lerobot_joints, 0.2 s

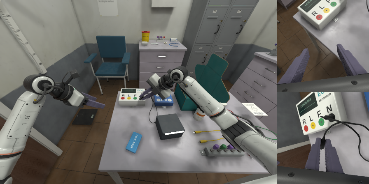R joints 39 35 -27 100 -120 80 78, 578 -166 135, 43 46 -78, -55 -55 -63, 12. L joints 45 20 -26 94 -126 91 -18, 579 91 153, 34 -48 -81, -82 -57 0, 70. Torso joints 374. Base. Camera 152 -22 552, 74 -20 -65, -26 -96 0
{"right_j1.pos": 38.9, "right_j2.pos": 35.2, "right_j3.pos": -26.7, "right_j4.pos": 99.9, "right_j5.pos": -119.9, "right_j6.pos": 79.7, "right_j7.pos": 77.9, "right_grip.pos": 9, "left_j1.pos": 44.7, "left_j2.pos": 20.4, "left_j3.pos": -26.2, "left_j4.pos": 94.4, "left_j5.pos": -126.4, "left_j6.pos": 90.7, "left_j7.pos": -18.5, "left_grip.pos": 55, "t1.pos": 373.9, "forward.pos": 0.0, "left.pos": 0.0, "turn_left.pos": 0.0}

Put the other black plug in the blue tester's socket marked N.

{"right_j1.pos": 35.6, "right_j2.pos": 41.8, "right_j3.pos": -27.4, "right_j4.pos": 105.3, "right_j5.pos": -125.0, "right_j6.pos": 72.4, "right_j7.pos": 64.9, "right_grip.pos": 0, "left_j1.pos": 44.7, "left_j2.pos": 20.4, "left_j3.pos": -26.2, "left_j4.pos": 94.4, "left_j5.pos": -126.5, "left_j6.pos": 90.7, "left_j7.pos": -18.4, "left_grip.pos": 55, "t1.pos": 374.0, "forward.pos": 0.1, "left.pos": -0.1, "turn_left.pos": 0.0}
